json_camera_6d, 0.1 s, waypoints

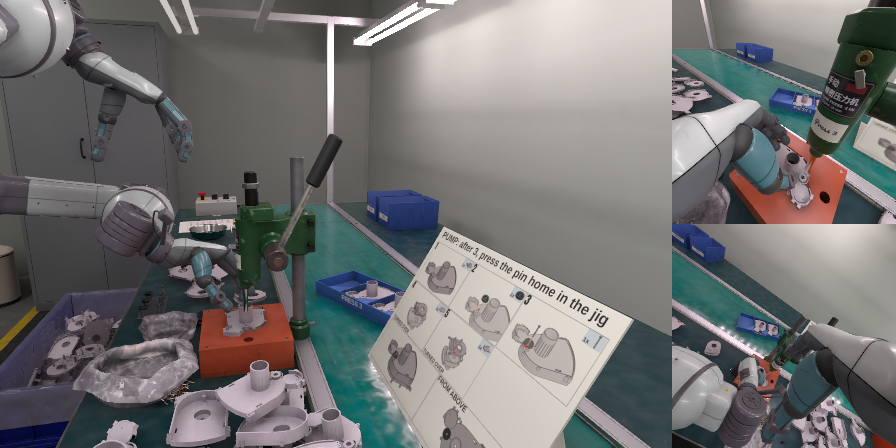R -352 -130 792, -1 97 23, 96 -6 26, 119, tips 21 -14 152, 30 130 154, 6 130 155. L -210 152 913, 58 81 -5, -38 22 -90, 46, tips 22 -25 153, 34 -92 155, 9 -91 155. Base. Camera 1231, 1 -97 -23
{"right": {"position": [-0.352, -0.130, 0.792], "rotation": [-0.266, -0.225, 0.937, 0.964, -0.055, 0.260], "gripper": 0.119, "thumb": [0.021, -0.014, 0.152], "index": [0.030, 0.130, 0.154], "middle": [0.006, 0.130, 0.155]}, "left": {"position": [-0.210, 0.152, 0.913], "rotation": [0.722, -0.539, -0.433, -0.378, 0.217, -0.900], "gripper": 0.046, "thumb": [0.022, -0.025, 0.153], "index": [0.034, -0.092, 0.155], "middle": [0.009, -0.091, 0.155]}, "base": [0.000, 0.000, 0.000]}

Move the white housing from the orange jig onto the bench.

{"right": {"position": [-0.351, -0.130, 0.792], "rotation": [-0.266, -0.225, 0.937, 0.964, -0.055, 0.260], "gripper": 0.119, "thumb": [0.021, -0.014, 0.152], "index": [0.030, 0.130, 0.154], "middle": [0.006, 0.130, 0.155]}, "left": {"position": [-0.200, 0.167, 0.917], "rotation": [0.721, -0.541, -0.434, -0.378, 0.218, -0.900], "gripper": 0.036, "thumb": [0.022, -0.026, 0.153], "index": [0.034, -0.089, 0.155], "middle": [0.009, -0.089, 0.155]}, "base": [0.000, 0.000, 0.000]}
